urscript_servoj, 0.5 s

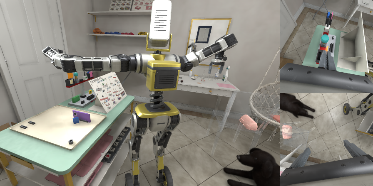R joints 30 129 -54 84 -55 79 143, 192 -649 338, 0 0 -100, 0 100 0, 110. L joints 105 96 -93 63 -59 80 -64, 385 625 321, 58 -33 -74, -50 -87 0, 3. Torso joints 444. Base. Camera -748 322 560, 90 -24 -37, -25 -97 4
servoj([0.5195, 2.2434, -0.9455, 1.4600, -0.9545, 1.3708, 2.4977]) # right
rq_move(0) # right
servoj([1.8243, 1.6807, -1.6312, 1.1025, -1.0299, 1.3903, -1.1200]) # left
rq_move(249) # left
set_torso([0.444])
set_base([0.000, 0.000, 0.0000])

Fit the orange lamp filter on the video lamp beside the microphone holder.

servoj([1.8193, 1.6826, -1.6370, 1.1037, -1.0240, 1.3822, -1.1249]) # left
rq_move(255) # left
set_base([0.000, 0.000, -0.0002])
